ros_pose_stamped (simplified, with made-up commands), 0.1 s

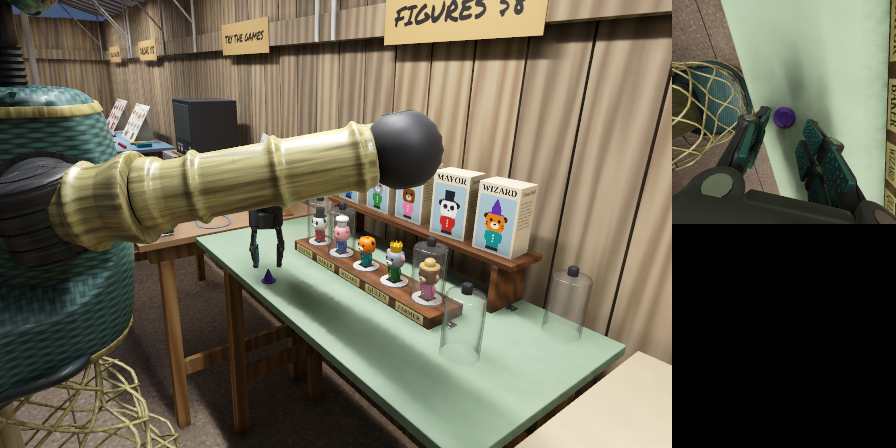R 505 6 67, 0 0 -100, 90 -43 0, 44. Base. Camera 94 -955 505, 51 80 -32, 85 -53 2
pose: {position: {x: 0.5052, y: 0.0063, z: 0.0669}, orientation: {x: 0.847, y: 0.532, z: 0.000, w: 0.001}}
gripper: {position: 0.0443}
base: {forward: 0.0000, left: 0.0000, turn_left: 0.000}

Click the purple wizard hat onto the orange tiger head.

pose: {position: {x: 0.5053, y: 0.0061, z: 0.0638}, orientation: {x: 0.847, y: 0.532, z: -0.001, w: 0.001}}
